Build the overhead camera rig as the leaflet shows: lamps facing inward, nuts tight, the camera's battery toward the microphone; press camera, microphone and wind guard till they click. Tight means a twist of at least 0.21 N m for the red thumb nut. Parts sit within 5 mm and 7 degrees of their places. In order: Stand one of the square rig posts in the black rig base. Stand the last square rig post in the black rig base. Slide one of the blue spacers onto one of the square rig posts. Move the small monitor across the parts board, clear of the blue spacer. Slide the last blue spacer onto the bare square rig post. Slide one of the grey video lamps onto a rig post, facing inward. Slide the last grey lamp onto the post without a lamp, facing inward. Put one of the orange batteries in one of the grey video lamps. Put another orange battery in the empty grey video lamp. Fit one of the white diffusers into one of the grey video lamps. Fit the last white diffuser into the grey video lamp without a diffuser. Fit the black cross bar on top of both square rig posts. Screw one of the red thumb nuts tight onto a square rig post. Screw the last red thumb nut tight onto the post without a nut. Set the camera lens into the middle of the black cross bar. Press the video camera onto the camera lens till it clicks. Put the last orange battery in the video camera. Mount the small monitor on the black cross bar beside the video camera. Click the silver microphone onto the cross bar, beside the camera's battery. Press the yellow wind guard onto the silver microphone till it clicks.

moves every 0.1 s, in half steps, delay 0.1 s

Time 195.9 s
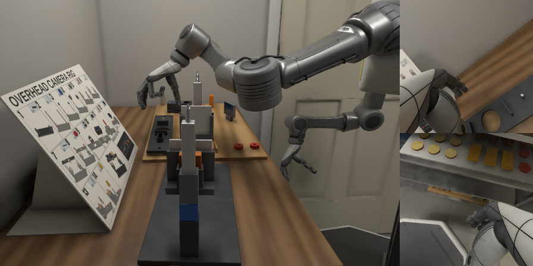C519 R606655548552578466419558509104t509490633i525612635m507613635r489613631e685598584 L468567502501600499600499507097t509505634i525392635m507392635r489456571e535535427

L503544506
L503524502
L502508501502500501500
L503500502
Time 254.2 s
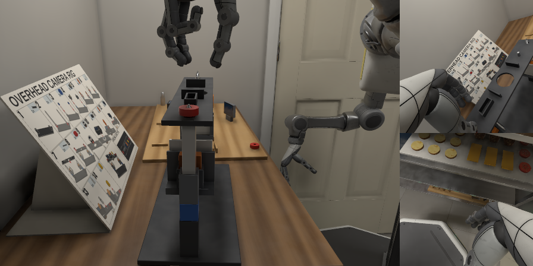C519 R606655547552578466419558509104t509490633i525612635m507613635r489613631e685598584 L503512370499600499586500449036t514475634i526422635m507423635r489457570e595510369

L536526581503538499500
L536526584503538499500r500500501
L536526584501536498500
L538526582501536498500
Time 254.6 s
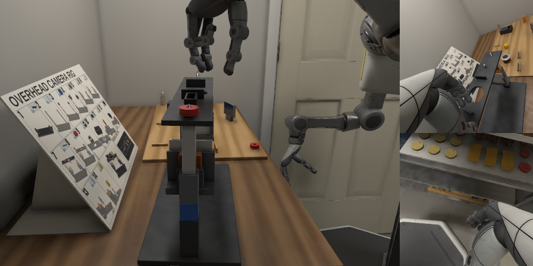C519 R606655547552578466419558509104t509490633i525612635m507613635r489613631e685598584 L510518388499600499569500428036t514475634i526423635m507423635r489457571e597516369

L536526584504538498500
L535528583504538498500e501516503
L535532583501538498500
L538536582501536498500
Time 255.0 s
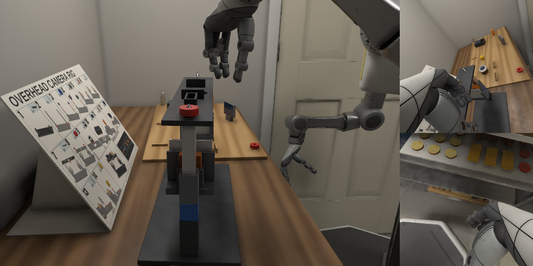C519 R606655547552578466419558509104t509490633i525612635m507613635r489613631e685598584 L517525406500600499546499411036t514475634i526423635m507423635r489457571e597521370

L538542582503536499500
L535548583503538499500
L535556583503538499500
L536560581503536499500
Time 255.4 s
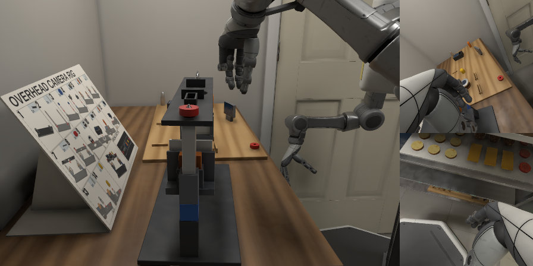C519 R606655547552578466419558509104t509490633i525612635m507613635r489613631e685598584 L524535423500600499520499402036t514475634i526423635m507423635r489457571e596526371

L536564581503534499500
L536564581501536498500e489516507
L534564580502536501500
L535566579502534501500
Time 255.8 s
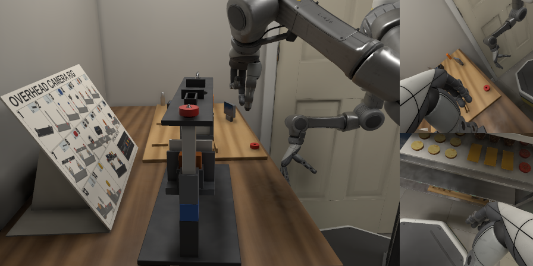C519 R606655547552578466419558509104t509490633i525612635m507613635r489613631e685598584 L531550441500600499493499400036t514475634i526423635m507423635r489457571e594530373

L537566580503534499500
L534564580503536499500
L534564580502536501500
L534562576502534501500
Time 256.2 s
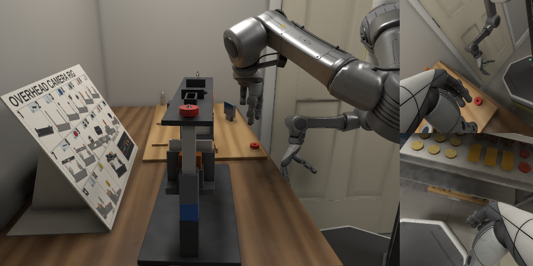C519 R606655547552578466419558509104t509490633i525612635m507613635r489613631e685598584 L538564458500600499467499406036t514475634i526423635m507423635r489457571e586534377

L532554568502530501500
L525544556502524501500
L520534544503518499500
L517522531503512499500
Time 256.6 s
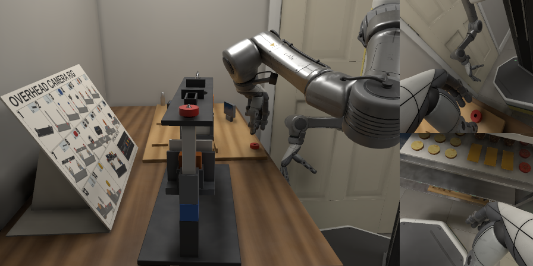C519 R606655547552578466419558509104t509490633i525612635m507613635r489613631e685598584 L543575470501600499450499414036t514475634i526423635m507423635r489457571e578538382

L510510515502506501500
hold
hold
L499514502502500501500t500502500i500499500m500499500
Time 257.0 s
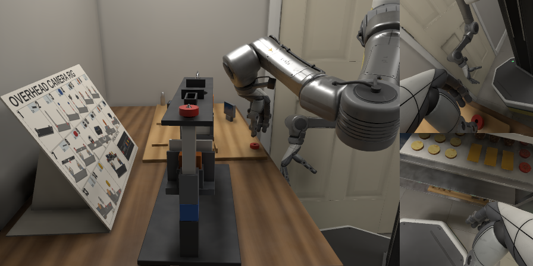C519 R606655547552578466419558509104t509490633i525612635m507613635r489613631e685598584 L544576472500600499447499415036t514475634i526423635m507423635r489457571e577539383

L496532502502498501500t499504500i500496500m500497500
L497538501m500497500
L497538501i500498500
L497530501
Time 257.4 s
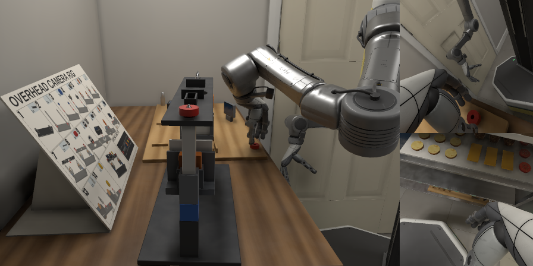C519 R606655547552578466419558509104t509490633i525612635m507613635r489613631e685598584 L543584472500600500448500415043t514479634i526419635m507420635r489457571e579543384

L499520502502500501500
hold
hold
L503498499
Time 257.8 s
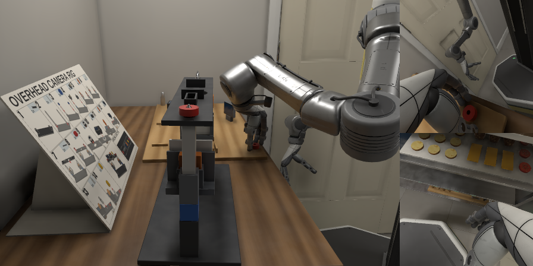C519 R606655547552578466419558509104t509490633i525612635m507613635r489613631e685598584 L542587472500600501448501415043t514479634i526419635m507420635r489457571e579544385

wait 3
Lt501496500i500503500m500503500
Lt501495500i500504500m500505500
Lt501495500i500504500
Lt501496500i500504500m500505500
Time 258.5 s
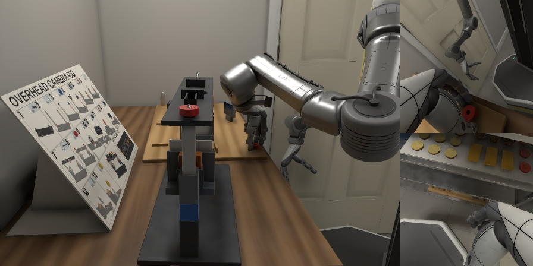C519 R606655547552578466419558509104t509490633i525612635m507613635r489613631e685598584 L542587472500600501448501415035t514475634i526423635m507424635r489457571e580544385

Lt501496500i500504500m500505500
Li500504500m500505500
Lt501496500i500504500m500505500
Li500504500m500505500
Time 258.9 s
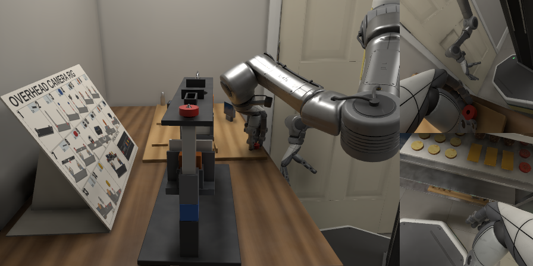C519 R606655547552578466419558509104t509490633i525612635m507613635r489613631e685598584 L542587472500600501448501415025t515471634i526428635m507430635r489457571e580544385

Lt501496500i500504500m500505500
Lt500501500i500504500m500499500
Lt500499500i499500500m500501500
Lt501487496i499505498m500507497r500500498
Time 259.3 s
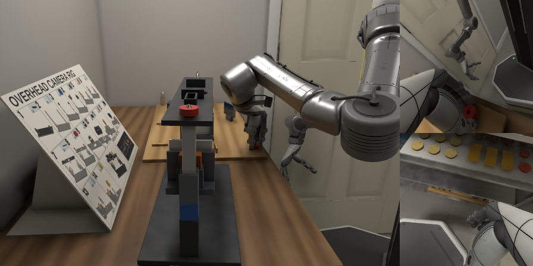C519 R606655547552578466419558509104t509490633i525612635m507613635r489613631e685598584 L542587472500600501448501415024t515471634i526431636m507431636r489457571e580544385

Lt502477493i499509497m499511495r500500497
Lt502477493i499510497m499511495r500500497
Lt502479494r500500497
Lt501480494i498511497m500509497r500500497
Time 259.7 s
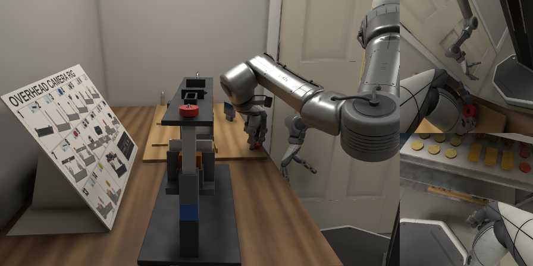C519 R606655547552578466419558509104t509490633i525612635m507613635r489613631e685598584 L542587472500600501448501415019t516467634i526431635m506434634r489457568e580544385

Lt501480494r500500497
Lt501480494r500500497
Lt501480493r500499497
L500492500500498500500t501480493r500499497
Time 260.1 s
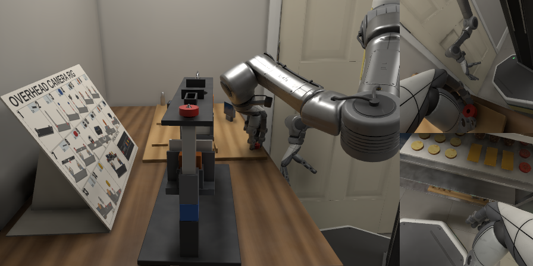C519 R606655547552578466419558509104t509490633i525612635m507613635r489613631e685598584 L542587472500600501448501415019t516467634i526431635m506433635r489456563e580544385

L497480498500494500500t501480493
L492464493500488500500t501480494r500499498
L487450487500482500500t501481494
L478436482500476500500t501481494r500499499
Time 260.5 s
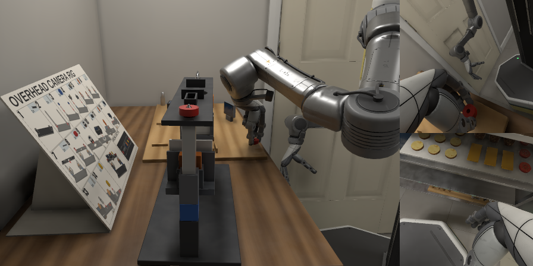C519 R606655547552578466419558509104t509490633i525612635m507613635r489613631e685598584 L540580471500600501456501410019t516467634i526431635m506433635r489455561e580541383

L471424478500470500500t501479493i498512496m500510496r499498499e505472484
L468416476500466500500t501476491i498514495m500512495e505470484
L469414475500464500500t502473490i497515495m500513494e504466486
L469412475498462499500t502471489i497515495m500514494e501466487
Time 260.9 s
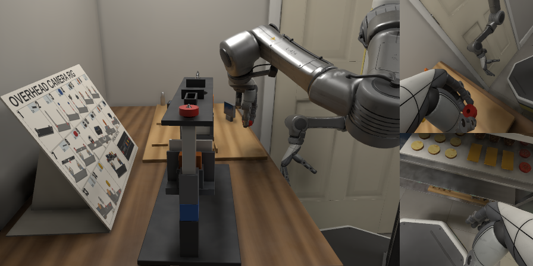C519 R606655547552578466419558509104t509490633i525612635m507613635r489613631e685598584 L533563465500600501479501402019t516467634i526431635m507434635r488453560e581534379

L467414474498464499500t502472489e497466489
L466416475500464500500t502471489m499513494
L466416475500464500500t502472489
L469422475500464500500t502472489
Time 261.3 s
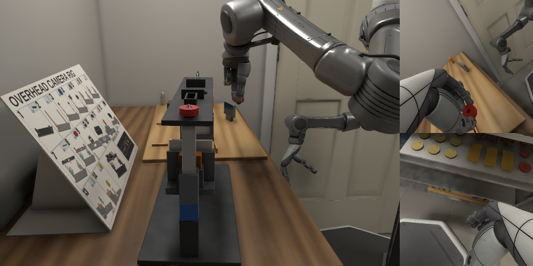C519 R606655547552578466419558509104t509490633i525612635m507613635r489613631e685598584 L525544460500600501507501400018t516467634i526431635m506434635r488453560e580526377

L469428475500464500500t502472489i497516494
L469434475500464500500t502472489
L469442475500464500500t501472489
L469450475499464502500t501472489
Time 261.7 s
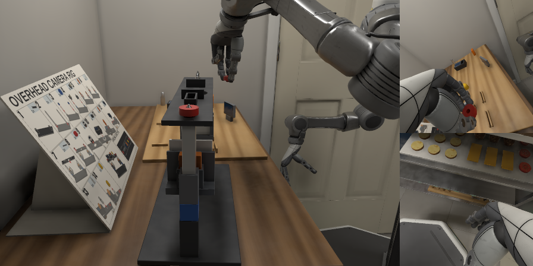C519 R606655547552578466419558509104t509490633i525612635m507613635r489613631e685598584 L518530454500600501534501406018t516467634i525431635m506434635r488453560e580520376

L468456476499464502500t501472489
L468458476500464500500t501472489
L469460475500464500500t501472489
L469462475499464502500t501472489
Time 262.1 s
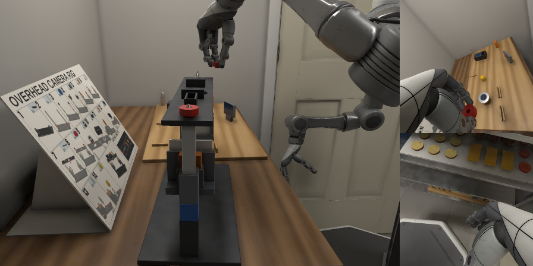C519 R606655547552578466419558509104t509490633i525612635m507613635r489613631e685598584 L510521448500600502558501419018t516467634i525431635m506434635r488453560e579515376

L470462476499464502500t501472489
L470464476499464502500t501472489
L469470475499464502500t501472489
L471488478500468500500t501472489
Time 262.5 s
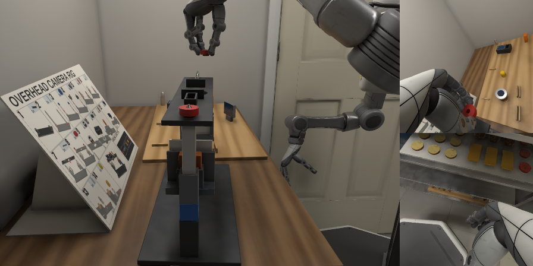C519 R606655547552578466419558509104t509490633i525612635m507613635r489613631e685598584 L502514442500600501579501438018t516467634i525431635m506434635r488453560e577509376

L480514483500476500500t500472489
L490532489499486502500t500472489
L498540496499494502500t500475491i498514495m500511495
L502530501t499478493i498513496m500510496e513508494
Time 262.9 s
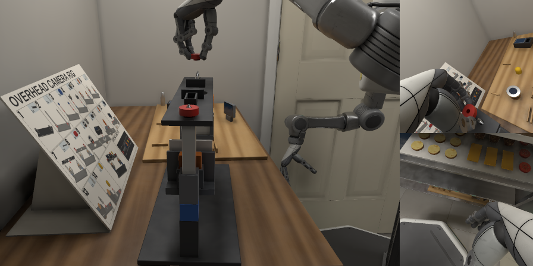C519 R606655547552578466419558509104t509490633i525612635m507613635r489613631e685598584 L498520440500600501586501448018t516467634i525431635m506434635r488453560e579511375

L503514502t498481494i498512497m501509497e506500497
Lt498481494
Lt498480493
Lt498480493m499508496
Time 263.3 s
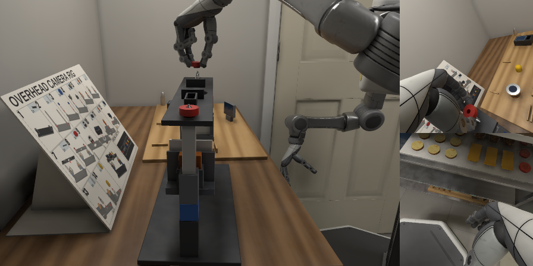C519 R606655548552578466419558509104t509490633i525612635m507613635r489613631e685598584 L498522440500600501586501448019t516468634i525431636m507433636r488453560e580511375

L504500498t498480493i499511496m499509496
L506502497t498479493i498512496
L506506497499500502500t498479493
L506508497t498480493i498511496
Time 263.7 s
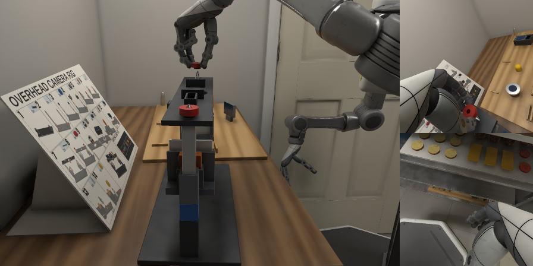C519 R606655547552578466419558509104t509490633i525612635m507613635r489613631e685598584 L499523439499600501586501448019t516468634i525431635m506434635r488453560e581513375

L505508499t498480493
L503508502t498480493
L502508501t498480494m500508497
L503508499t498480494
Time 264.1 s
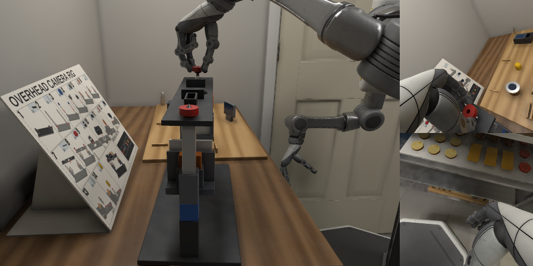C519 R606655547552578466419558509104t509490633i525612635m507613635r489613631e685598584 L499525439499600501586501448019t516468634i526431635m507434635r488453560e581514374

L504510500t498480494
L503510502t498480494
L502508501t498480494
L503506499t498479493
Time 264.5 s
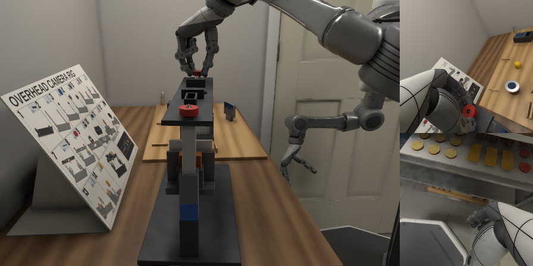C519 R606655547552578466419558509104t509490633i525612635m507613635r489613631e685598584 L499527439499600501586502448019t515468634i526432635m507434635r488453560e582515374

L502498501t499476491i498512496m500510496
L502498501t499472490i498514495m500511495
Lt499472490
L504498500t499473490
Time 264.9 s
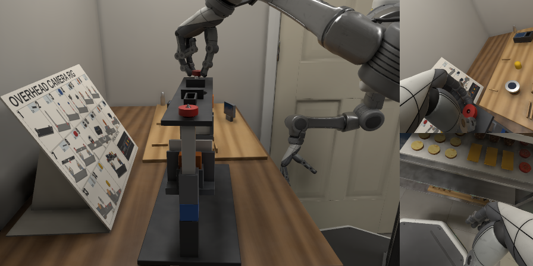C519 R606655547552578466419558509104t509490633i525612635m507613635r489613631e685598584 L499527439499600501586501448019t516468634i526432635m507434635r488453560e582515374

Lt499472489
Lt499473489
Lt499474490
L504498500500502500500t498481494i497511497m499508497
L504498500500506500500t498480494
L502498501500514500500t498480494
L502500501500522500500t498477492i498513495m500509496
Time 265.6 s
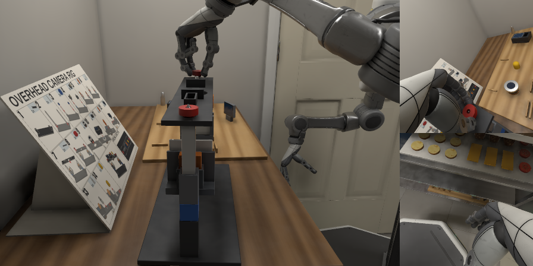C519 R606655548552578466419558509104t509490633i525612635m507613635r489613631e685598584 L499527439499600501583502444019t516468634i525431635m507434635r488453560e582515374

L503500499498538499500t498475491i498514495m500510496
L503500499498560499500t499474491
L503500499500574500500t499471489i498516495m499512495
L503500499500576500500t499471489
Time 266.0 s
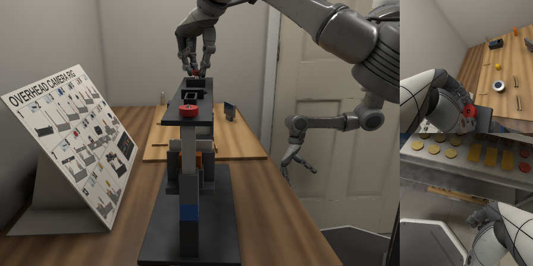C519 R606655548552578466419558509104t509490633i525612635m507613635r489613631e685598584 L499527439499600501553501415019t516468634i526431635m507434635r488453560e578515376

L504498500499576502500t499471489
L503498502499578502500t499472489
L502500501498578499500t499472489
L503500499498576499500t499472489
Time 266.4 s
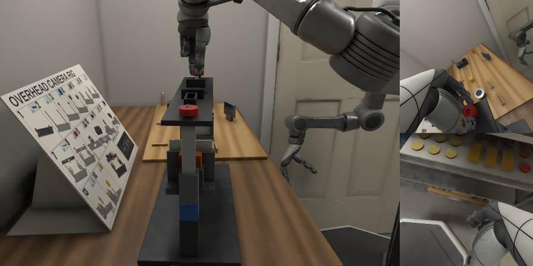C519 R606655547552578466419558509104t509490633i525612635m507613635r489613631e685598584 L499527439499600501497501400018t516467634i526432635m506434635r488453560e569509381

L503498499498556499500t499472489
Lt499472489
L503498499500504500500t499472489i497516494
L505498499t498472489
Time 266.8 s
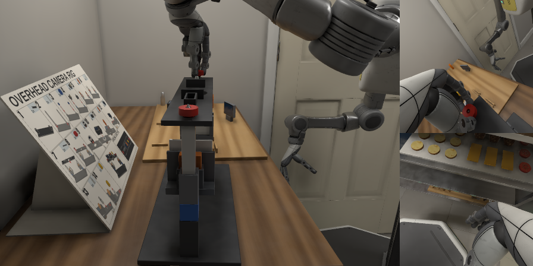C519 R606655547552578466419558509104t509490633i525612635m507613635r489613631e685598584 L499527439499600501473501404018t516467633i526432635m506434635r488453560e564505384

Lt498472489
Lt498474491i497515495m500511496
Lt498473490m500511495
L503498499499502502500t499487496i498507498m500506498
L503498499499504502500t500500499i501500500m500501500
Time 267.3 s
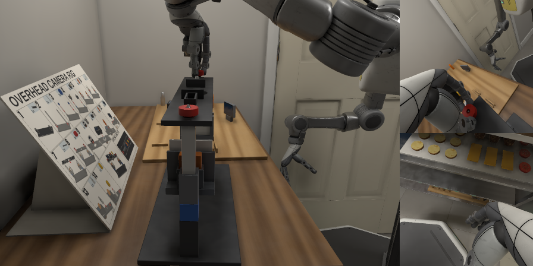C519 R606655548552578466419558509104t509490633i525612635m507613635r489613631e685598584 L499527439499600501472501404019t516467634i526431635m506434635r488453560e564506384

L502500501498504499500t500501500i501500500m500499500
L502500501498504499500i500500499
L497500512500494500500t500500501i499499500m500499500
L488502532500478500500t500501500i499499500m500498500
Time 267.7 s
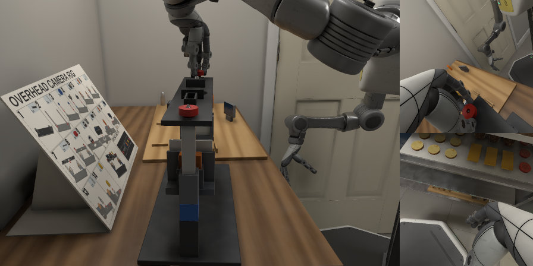C519 R606655547552578466419558509104t509490633i525612635m507613635r489613631e685598584 L498528441500600501475500403025t515472634i527430635m506432635r488453560e563505385

L485502542498470499500t499504499i500495500m500494500r500501501
L487498541500470500500t499505499i500492500m500490500r500502505e500490500
L496498535502470501500m501491500r501503507e509492493
L506496529502472501500i499496500r501503507
